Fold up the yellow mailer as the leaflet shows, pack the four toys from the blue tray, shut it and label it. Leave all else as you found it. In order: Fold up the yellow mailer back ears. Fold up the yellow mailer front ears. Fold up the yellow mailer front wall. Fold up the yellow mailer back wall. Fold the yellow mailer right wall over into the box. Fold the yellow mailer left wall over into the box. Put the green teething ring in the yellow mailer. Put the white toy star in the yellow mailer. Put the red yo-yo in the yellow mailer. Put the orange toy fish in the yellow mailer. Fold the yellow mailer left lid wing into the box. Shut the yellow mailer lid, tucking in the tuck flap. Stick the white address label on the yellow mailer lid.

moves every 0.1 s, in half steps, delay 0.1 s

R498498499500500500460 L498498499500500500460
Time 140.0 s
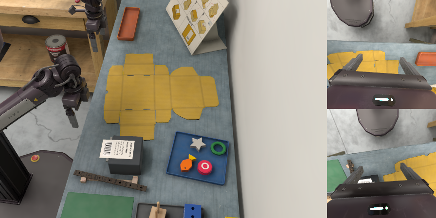C550 R434720429500600500514500599110e361698386 L440717526500600500514500599110e383624565

R504504478500500491460 L509510476500500491460
R514512442497502479460 L526530439498502477460
R518518418495502473500e485500462 L537542416496502471500e541502488
R519518412497500472460e459500432 L541544409496502471500e555508482
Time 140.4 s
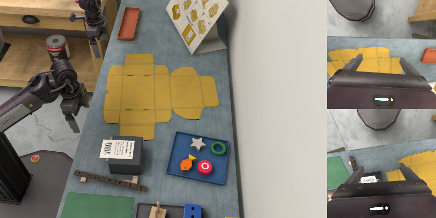C550 R436722421510599498515501599097e358698380 L444722518510599499515500599107e385623565

R518518414497500472460e457492427 L542546411495502473460
R520518414496502476460e458490443 L542544411496502476460
R522518415498502481460 L540546415496502480460
R522518415497502483460 L542546416495502482460
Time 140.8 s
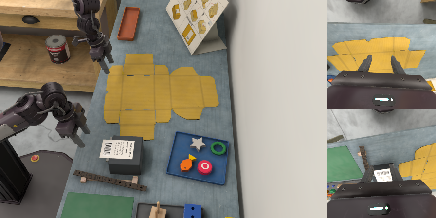C550 R441726402528596496516500599040e348697367 L453732498528596496516499599049e400625559

R520518414498504486467 L543544414496502485460
R520518414499504488500 L541542413499502488500
R520518414497502492500 L541542413499502493500
R519518416498502495500 L540542415498504495500e565532418
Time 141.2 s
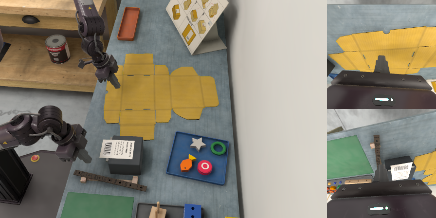C550 R446731384537593494518500598000e340697367 L463742480537593494517500598000e418631546

R514514438 L529532438
R504506473 L511512472
R497498496498502499500
R495496502 L496496503
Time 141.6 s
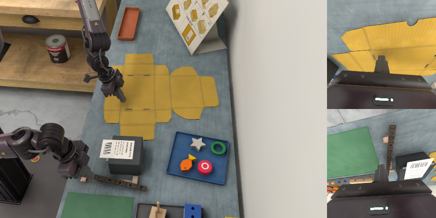C550 R449733373538592493519500598000e339697374 L468748469538592493519500598000e427636533

hold
hold
R500498500 L500498500
R498488499e505490504 L498486499e501490498
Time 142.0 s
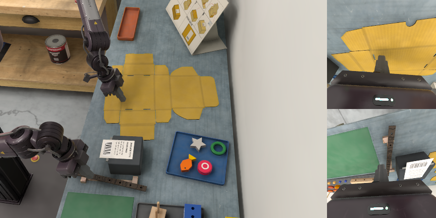C550 R449733373538592492519500598000e338697372 L468748470538592493519500598000e427636534

R498472499e505474504 L498470499e501474498
R497462501e504462502 L498460499e502464496
R496462500e504462500 L496464500e502464496
R496474498e504474500 L497476501e502476496
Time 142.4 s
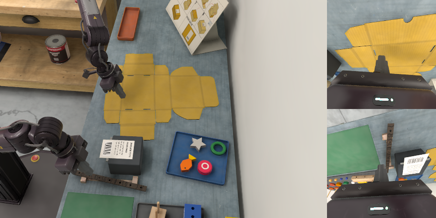C550 R449727373538592492519500598000e338692373 L468741470538592493519500598000e427631534

Re504490500 L498490499
hold
hold
hold
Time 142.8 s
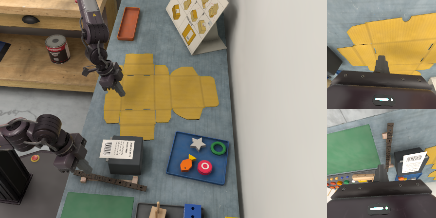C550 R449725373538592492519500598000e338689373 L468740470538592493519500598000e427628534

hold
B501501501
B507507505
B516517511
B525527518
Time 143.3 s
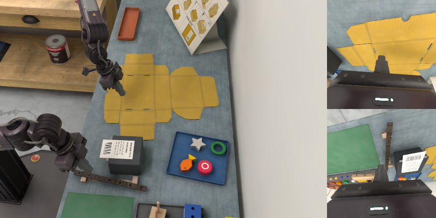C550 R450724374539592493519500598000e340689374 L468739471538592493518500598000e428628535

B532534524
B537540528
B541544530
B542546531
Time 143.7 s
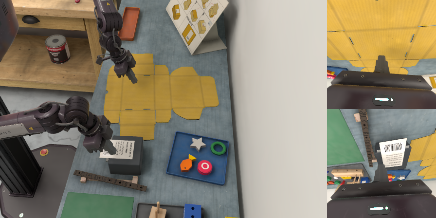C550 R470725395539592495512500599000e360689386 L482740492538592496511500599000e436628553

B541544531
B537541529
B533536525
B527529520
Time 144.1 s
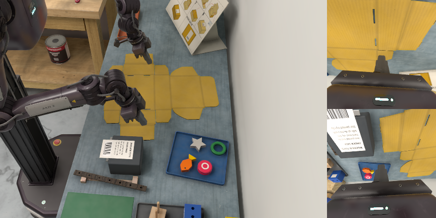C550 R494725425539592499502500600000e384689405 L496740523539592499502500600000e445628579

L496496495501500498500 B519520514
B509510507
hold
hold
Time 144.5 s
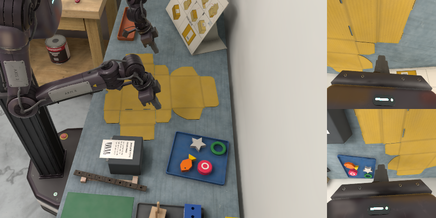C550 R504725440539592500498501600000e395689416 L502740539539592501498500600000e449628592

hold
hold
hold
hold
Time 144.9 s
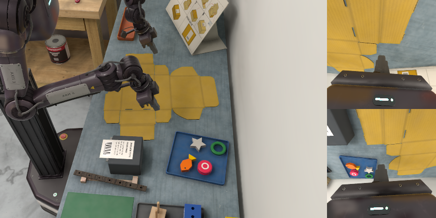C550 R503724438539592501498500600000e396689415 L501739536539592501498500600000e448628591

hold
hold
hold
hold
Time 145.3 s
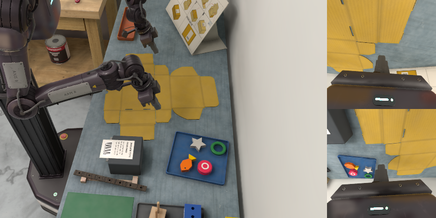C550 R504725440539592501498500600000e396689415 L502740538539592501498500600000e448628591

R504530501501500506500 L505512496501500506500
R512562504500500510500 L511524496500500510500
R515574504499500512500 L512528494499500512500
R513572502500500513500 L512526494500500513500
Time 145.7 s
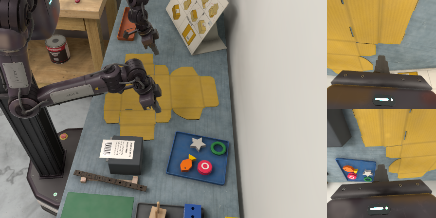C550 R505731440535594501498500600000e398689417 L503742537536593501498500600000e450629589

R510570503502500511500 L509526494500500513500
R509568504500500510500 L509524494499500512500
R503552502 L504526498
R500534500 L500526500
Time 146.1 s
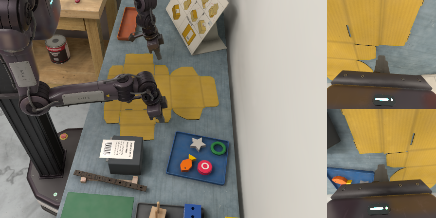C550 R508746440527596501498500600000e405690420 L506748536528596501498500600000e454633584

R498526499 L497526500e508514483
R497524498 L497524498
R498514499 L498514499
hold
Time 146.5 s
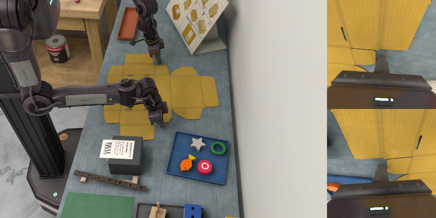C550 R508754441526596500498500600000e406690420 L506754536526597500498500600000e455636581

hold
Re506502495
Re509500482
Re515498471
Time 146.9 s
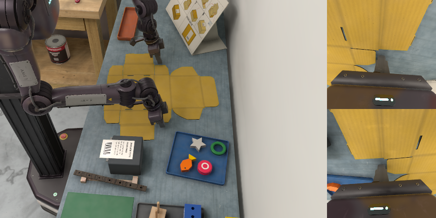C550 R508754441527596500498500600000e407690420 L506754536526596500498500600000e455636581

Re517496468
Re518494466
R497508500e516496472 L498506496
R495506504e509498484 L496506489
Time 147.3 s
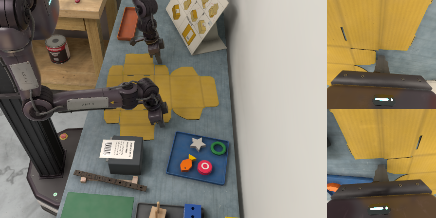C550 R508754441526596501498500600000e409689413 L506754536526597500498500600000e455636581

R491504508e502498494 L493504482
R489502512e498500499 L491502476
R487502513e499500502 L491498473
Re502500504 L493494482
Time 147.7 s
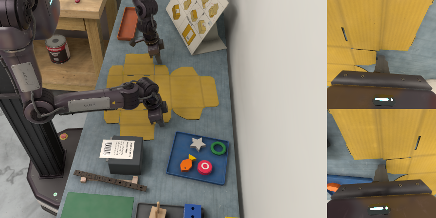C550 R508754442526596500498501600000e410689411 L506754535526596502497499600000e456636580

L496488492496502499500
L498482493490502500500
L498476489483502499500
L498470486476502499500
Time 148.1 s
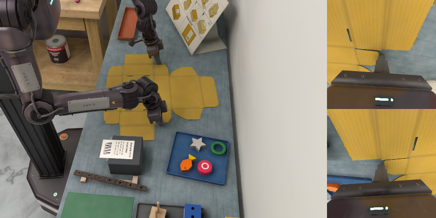C550 R508754442527596500498501600000e409688410 L505752533526597499498502600000e455635582

L499468479468504499500
L499468469467506497500
L499472452470504497500e486498515
L499480432476504499500e505504494
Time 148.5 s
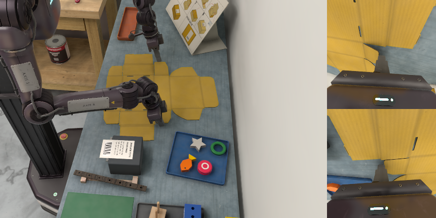C550 R507754442527596500499501600000e409688410 L505746530526594479501522598000e449633590

L498492413484504501500e519516475
L500508417e530520460
R499500502 L502518428
R499494502 L498534446498500499500
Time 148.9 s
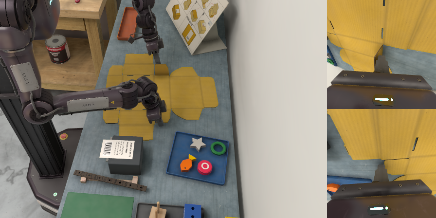C550 R507754442526596500498501600000e409688411 L505744517526591468503532595000e452635585

R499488504504500501500 L499540464
R498484506510498500500 L498532483
R497478508516498499500 L498518493
R497470510523496500500
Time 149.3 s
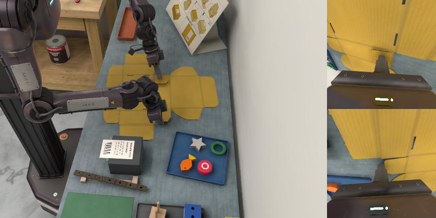C550 R507752443526597504498497600000e408689414 L506752507526591468503533594000e455641579

R499470517530496500500
R499474527530496500500
R497478543528496499500
R497484563523496500500
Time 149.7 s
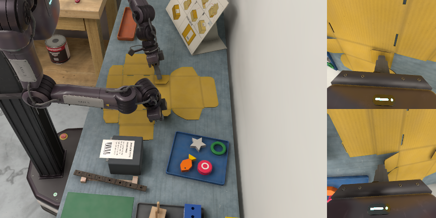C550 R507746445526594523496478597000e406690430 L506752507527591468502533594000e455641578

R497498583514496501500e505498516
R499506580e501502483
R497520566
R496536552
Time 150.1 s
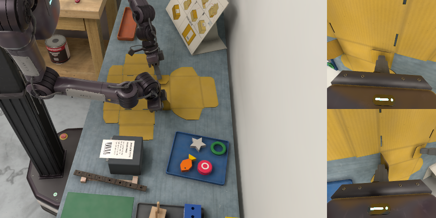C550 R507744458525591533493468594000e407689436 L506752506527591467503533594000e455641578

R497540533 L497508500
R498532516
R499520504
R499510502
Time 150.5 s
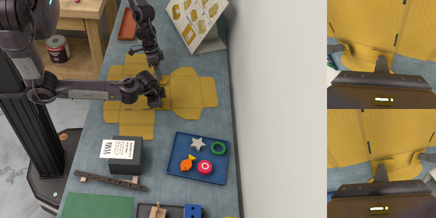C550 R506752469525591533494467594000e407690432 L506752506527591467503533594000e455641578

hold
hold
R499498494 L496498505
R499474484 L498474516
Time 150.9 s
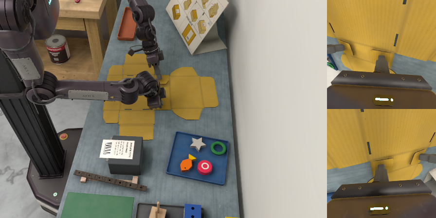C550 R506752469525591533493467594000e407690431 L506752506527591467503533594000e455641578

R499456469497502500500 L497458530504500501500e495466526
R497458458490502500500 L496458542510498500500e499462522
R490474444483502499500 L486472555517498501500
R473490429477502500500 L471488568524498501500
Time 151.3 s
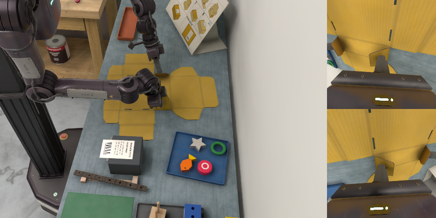C550 R507746463525592530494470595000e406690433 L506746512527592471502530595000e454636583

R449500428477502500500 L447500566524496501500
R418506445483502499500 L416506547519498502500e478492526
R399508461486502499500 L397508532514498501500e474496528
R394508467486502499500 L393506529513498500500e472498527
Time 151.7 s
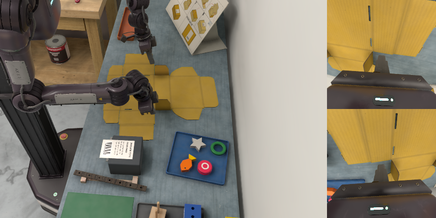C550 R496745449526596515496486599000e395689421 L494745525526596486500514599000e450632589

R394508467487502500500 L391508528513498500500e468506526
R394510467489502502500 L395510526513498500500e457518530
R399516471490502500500 L399516524512498501500e455526526
R406530478493500500500 L404528517509500502500e458530518
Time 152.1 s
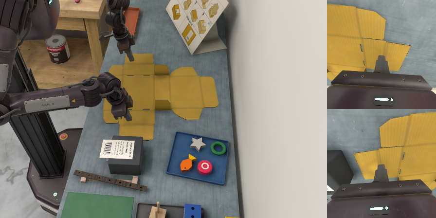C550 R472747442526596505497496600000e379680400 L471747532526596496498505600000e441634596

R425532486494500501500 L424530510504500501500e463528512
R462518494 L461518505503500500500e480516507
R491504498 Le494506501
hold
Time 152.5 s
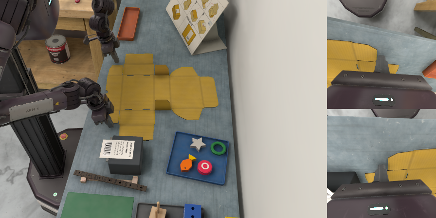C550 R457752439526597501498500600000e378670383 L455752534526597501498500600000e434639599

hold
R492508501 L494508495
R486516505 L489514494
R492512507 L490510493
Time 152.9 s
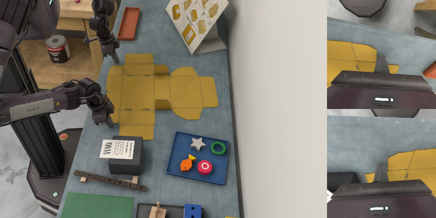C550 R457753439525597501498500600000e378670383 L455753534526597501498500600000e434639599

R497504508 L496504492
R497502510 L500500490
R498502513 L501500488
L500496493
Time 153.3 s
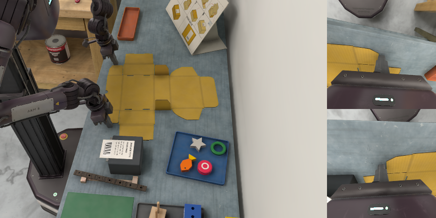C550 R456754441526597500498500600000e380670382 L454754532526597501498500600000e435641597

L498490496
L498486496493500500500
L499482494486502499500
L500474490477504500500
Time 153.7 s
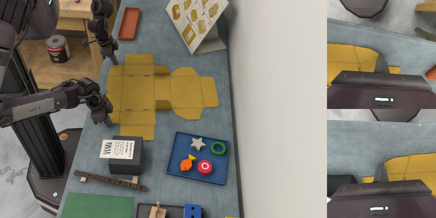C550 R456754441525597500498501600000e380671382 L454753532526597500498501600000e434640598

L498468486471504498500e447472537
L499468474468504499500e447482530
L499472462468504499500e464486521
L499478442474504498500
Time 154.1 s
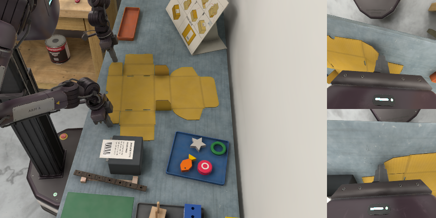C550 R456754441526597500498501600000e380671382 L454747530526595481501519598000e424635605

L499486422481504498500
L499502409
L501512423497500500500
R500498503 L500528440e547542458
